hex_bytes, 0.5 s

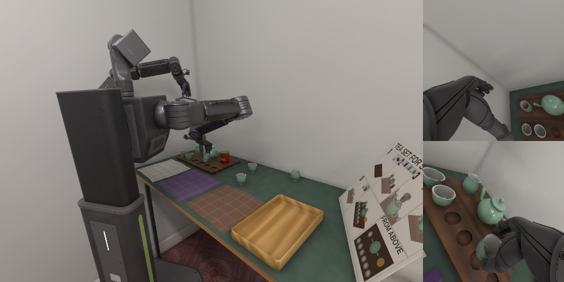R -64 400 1127, 0 100 -1, 50 1 86, 40, tips 12 11 104, 20 64 105, 5 64 105, -9 35 47, -18 35 42. L -161 43 1256, 0 100 0, -30 0 -95, 81, tips 13 10 103, 18 -89 104, 3 -90 105, -11 -90 102, -24 -88 86. Base. Camera 483, -2 27 96, 100 6 0

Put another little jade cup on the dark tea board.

C1695E8748037FB772AE28008008008008008008008008008008008008008008007F68017FF800800800000800800800800800800800800800800800800800800800800800800
